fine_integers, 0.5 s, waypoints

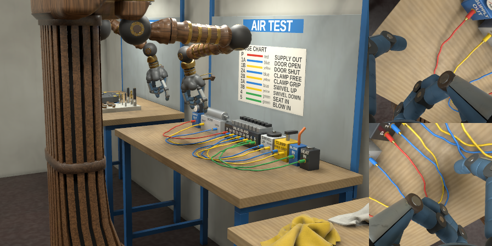R 556 97 199, 26 0 -97, -97 0 -26, 0, tips 0 35 114, 64 0 179, 0 -8 138, -65 0 179. L 553 535 199, 26 0 -96, 96 1 26, 0, tips 0 -35 115, 65 0 179, 0 8 138, -65 0 179. Base. Camera -643 -2087 628, 45 87 -20, 89 -46 0
55594,9672,19863,-20878,20810,-2757,0,0,3532,11416,6414,-11,17893,29,-801,13752,-6467,-16,17923,55267,53515,19909,20710,20867,2804,0,0,-3501,11452,6456,-2,17915,-9,783,13806,-6461,-17,17885,0,0,0

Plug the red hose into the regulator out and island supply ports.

done
